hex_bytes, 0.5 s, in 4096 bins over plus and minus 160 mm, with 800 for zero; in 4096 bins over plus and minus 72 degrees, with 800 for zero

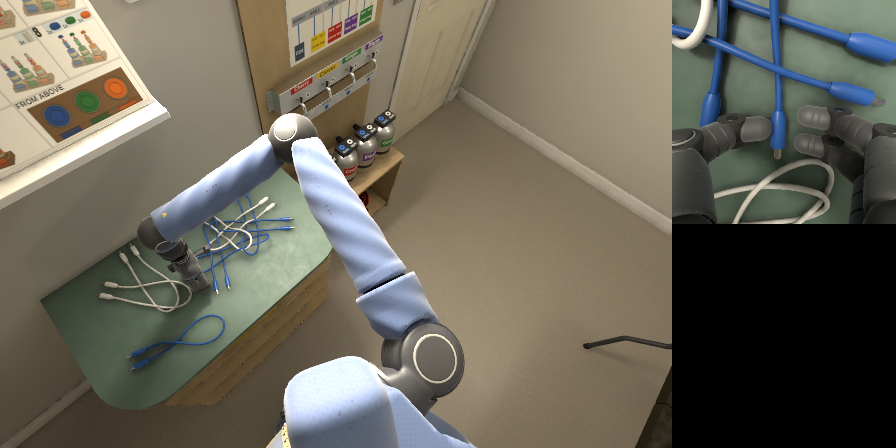R -426 1142 399, 0 100 0, 53 0 -85, 22, tips 0 -23 159, 15 22 160, -15 22 160. Base. Camera 1950, 4 88 48, 100 -5 0

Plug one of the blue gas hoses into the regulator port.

834804833800800800DAB800800800800800800800800800800800800
